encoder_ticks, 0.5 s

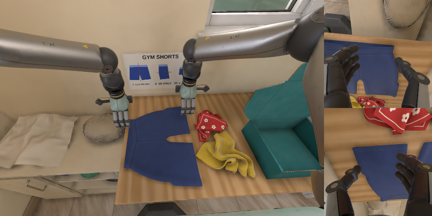R joints 112 20 -127 86 -63 22 -26, 597 -152 112, 0 0 -100, -100 0 0, 76, tips 0 -47 145, 23 47 146, 0 47 146, -23 47 146. L joints 115 24 -127 100 -60 18 -17, 544 150 110, 0 -1 -100, 100 1 0, 78, tips 0 47 146, 23 -49 147, 0 -49 147, -23 -49 147. Torso joints 741. Base. Camera 134 -5 625, 66 -4 -75, -6 -100 0
3325,2277,608,3026,1335,2304,1757,76,0,-47,145,23,47,146,0,47,146,-23,47,146,3361,2326,604,3185,1360,2256,1858,78,0,47,146,23,-49,147,0,-49,147,-23,-49,147,741,0,0,2048

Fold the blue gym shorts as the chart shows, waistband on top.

3249,2215,616,2869,1327,2313,1686,59,0,-37,145,23,38,146,0,38,146,-23,38,146,3291,2284,618,3086,1359,2244,1819,60,0,38,145,23,-39,147,0,-39,147,-23,-39,147,741,0,0,2048
